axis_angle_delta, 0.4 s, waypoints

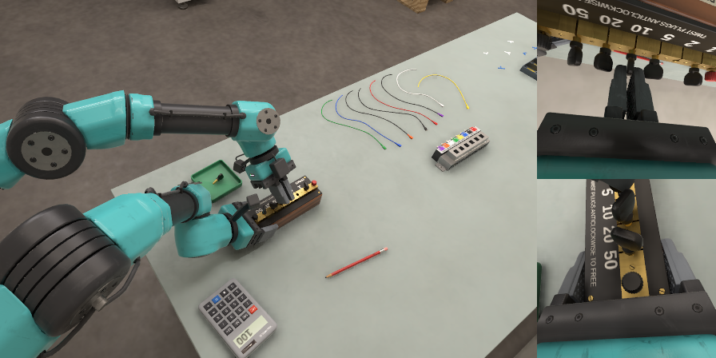R 799 8 26, 89 5 -46, 6 -100 0, 70. L 852 -4 97, 12 -68 -72, 98 19 -1, 5. Camera 508 -390 821, 37 49 -79, 84 -54 6

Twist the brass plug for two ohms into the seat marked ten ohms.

right position: 0.0 -0.1 0.0; rotation: -0.19 0.48 0.86 0.6; gripper: 6.0
left position: -0.1 0.0 0.2; rotation: 0.03 -0.13 -0.99 1.0; gripper: 2.0
